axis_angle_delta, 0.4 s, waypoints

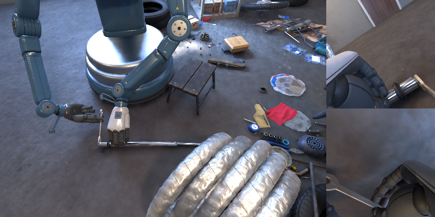R 438 -202 89, 15 98 -12, -53 -3 -85, 6, tips 22 51 177, 34 77 178, 9 80 178, -14 61 79, -31 59 72. L 578 -119 46, 27 -15 -95, -95 15 -29, 7, tips 21 -55 176, 29 -79 177, 6 -87 178, -18 -84 174, -39 -82 155. Camera 1190 78 1002, -64 8 -77, 15 99 -3

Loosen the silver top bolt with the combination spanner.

right position: -1.2 -1.5 1.5; rotation: 0.23 0.96 0.18 0.2; gripper: 0.0; thumb: 0.7 2.9 -1.1; index: -0.4 -1.6 -0.7; middle: -0.1 -1.1 -0.5; ring: 0.0 0.0 0.0; little: 0.1 0.0 0.0
left position: 0.3 1.6 4.4; rotation: 0.34 0.05 -0.94 3.9; gripper: 0.0; thumb: 0.1 -1.0 -0.3; index: 0.0 0.4 -0.1; middle: 0.0 0.3 -0.2; ring: 0.0 0.3 -0.1; little: 0.0 0.0 0.0
